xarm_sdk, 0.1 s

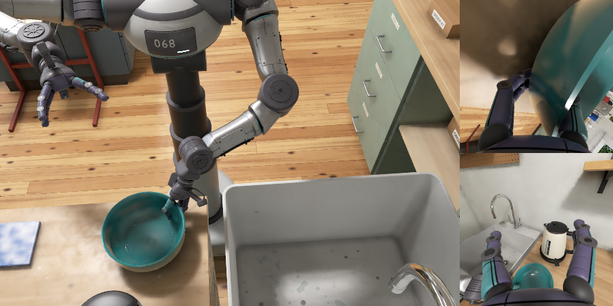R 404 -135 394, 87 48 -7, 48 -87 6, 83, tips 0 -50 96, 8 49 97, -8 49 97. L 405 -30 23, 40 -40 -82, 54 -62 57, 2, tips 0 5 92, 8 -8 98, -8 -9 99. Camera 883 100 868, -61 2 -79, 6 100 -3
right.set_servo_cartesian([403.9, -134.7, 393.6, 138.5, -84.7, 70.4])
right.set_gripper_position(850)
right.move_thumb(0.0, -49.8, 96.1)
right.move_index(7.6, 49.0, 96.9)
right.move_middle(-7.6, 49.0, 96.9)
left.set_servo_cartesian([405.5, -29.7, 22.9, 145.3, -1.6, 42.4])
left.set_gripper_position(21)
left.move_thumb(0.0, 4.8, 91.6)
left.move_index(7.6, -8.2, 98.3)
left.move_middle(-7.6, -8.8, 98.5)

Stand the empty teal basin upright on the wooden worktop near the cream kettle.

right.set_servo_cartesian([404.2, -134.6, 393.6, 138.4, -84.7, 70.5])
left.set_servo_cartesian([405.2, -30.1, 28.2, 145.2, -1.6, 42.5])
left.set_gripper_position(134)
left.move_thumb(0.0, 14.3, 94.1)
left.move_index(7.6, -16.7, 96.8)
left.move_middle(-7.6, -16.3, 97.0)
